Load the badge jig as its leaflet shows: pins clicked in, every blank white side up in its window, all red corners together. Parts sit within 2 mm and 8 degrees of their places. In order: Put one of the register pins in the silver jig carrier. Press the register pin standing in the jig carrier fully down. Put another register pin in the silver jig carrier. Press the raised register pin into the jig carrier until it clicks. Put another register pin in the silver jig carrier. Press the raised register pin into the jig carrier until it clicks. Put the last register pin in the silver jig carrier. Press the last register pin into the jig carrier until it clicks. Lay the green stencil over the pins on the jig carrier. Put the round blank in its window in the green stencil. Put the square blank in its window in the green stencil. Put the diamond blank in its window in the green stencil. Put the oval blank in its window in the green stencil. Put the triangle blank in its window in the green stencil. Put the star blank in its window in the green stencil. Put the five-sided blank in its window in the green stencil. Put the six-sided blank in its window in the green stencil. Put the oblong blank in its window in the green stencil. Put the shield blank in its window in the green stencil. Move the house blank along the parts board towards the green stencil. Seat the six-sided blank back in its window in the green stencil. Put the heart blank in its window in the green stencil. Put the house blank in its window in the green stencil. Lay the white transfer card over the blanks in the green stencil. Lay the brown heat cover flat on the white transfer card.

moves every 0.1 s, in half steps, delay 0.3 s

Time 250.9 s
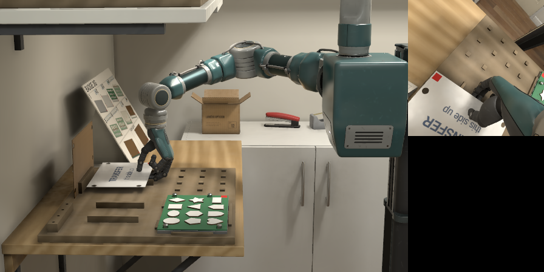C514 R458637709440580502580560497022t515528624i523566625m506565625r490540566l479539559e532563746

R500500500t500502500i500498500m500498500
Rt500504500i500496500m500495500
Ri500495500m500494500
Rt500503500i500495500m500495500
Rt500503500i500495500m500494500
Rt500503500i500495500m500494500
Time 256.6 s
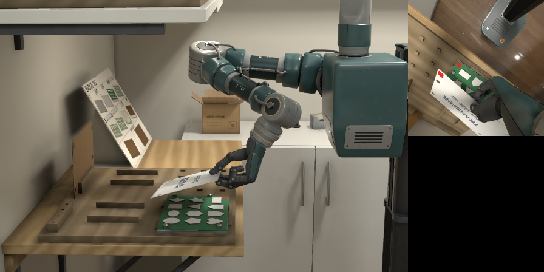C514 R506620637405531509531595500000t515540623i522552624m506550624r490543556l478542551e502559694

R509524486511498498500
R506522492506500497500
R504518496t499519492i499493497m499492496
R501514499501500499500
R501512499500500497500
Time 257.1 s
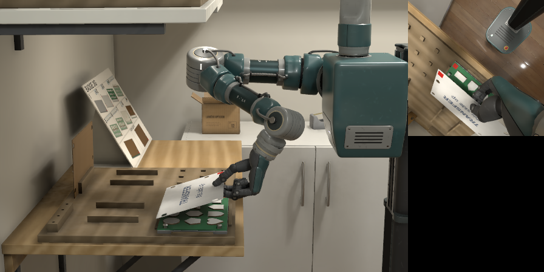C514 R508626634406533510534593512000t515540623i522552624m506550624r490543556l478542551e501563684

R503512497499500487500
R504512499498500480500
R504512499498500477500
R503512497499498474500
R503512497500500476500
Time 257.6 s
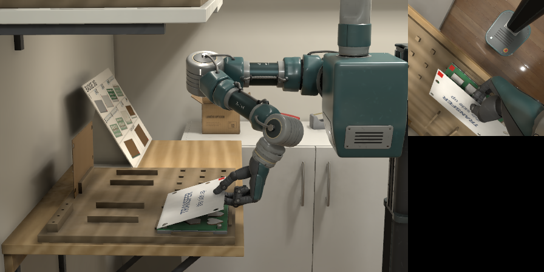C514 R508630633408537511539591513000t515540623i523552624m507550624r490543556l478542551e501565684

R501510499500500479500
R501508499498500483500
R501506499499500487500
hold
R502502496500500497500
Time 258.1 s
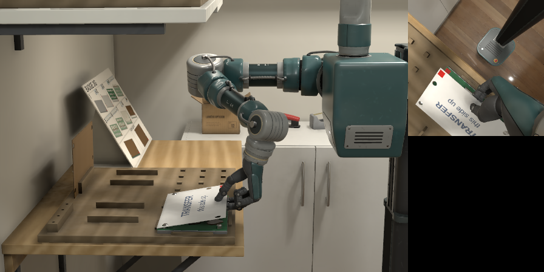C514 R509634633418556510557581513000t515541623i523553625m507550625r490543556l478542551e501567691

hold
R501500499
hold
hold
Rt499499499i500499500m500499500l501500500
